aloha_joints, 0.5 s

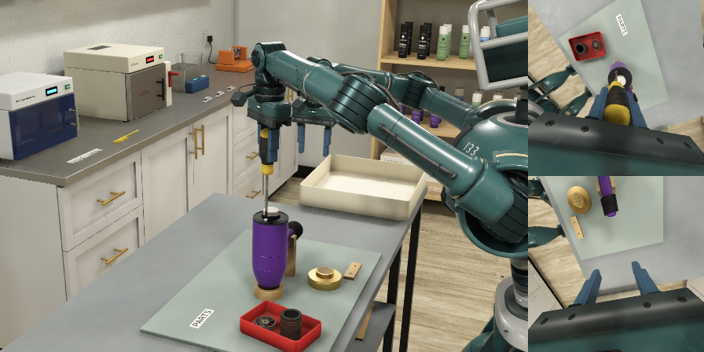R joints 101 49 -85 88 -84 104 -45, 501 -279 1111, 0 0 -100, 100 -8 0, 55. L joints 121 3 -111 54 -55 95 92, 536 22 1185, 0 0 -100, 71 -70 0, 29. Torso joints 428. Base. Camera 149 1352 1622, 27 -90 -33, -96 -29 2
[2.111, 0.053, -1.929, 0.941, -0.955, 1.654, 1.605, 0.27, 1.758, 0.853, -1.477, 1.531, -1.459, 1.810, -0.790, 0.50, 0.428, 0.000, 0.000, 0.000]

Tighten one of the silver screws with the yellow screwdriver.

[2.110, 0.059, -1.955, 0.967, -0.941, 1.622, 1.840, 0.01, 1.757, 0.853, -1.477, 1.530, -1.459, 1.809, -0.791, 0.50, 0.428, 0.000, 0.000, 0.000]
